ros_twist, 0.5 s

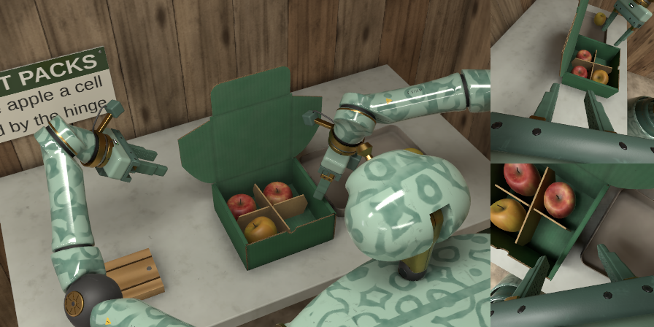R 551 -107 123, 21 16 -96, 70 -71 3, 77. L 642 232 231, 9 -77 -64, -99 -12 0, 40. Base. Camera -267 382 1070, 68 -26 -69, -39 -92 -4

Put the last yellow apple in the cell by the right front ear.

right_twist: {linear: {x: 0.027, y: -0.233, z: -0.011}, angular: {x: 0.24, y: -0.20, z: 0.03}}
right_gripper: {position: 0.080}
left_twist: {linear: {x: 0.000, y: 0.000, z: 0.000}, angular: {x: 0.00, y: 0.00, z: 0.00}}
left_gripper: {position: 0.040}
cmd_vel: {linear: {x: 0.000, y: 0.000}, angular: {z: 0.000}}
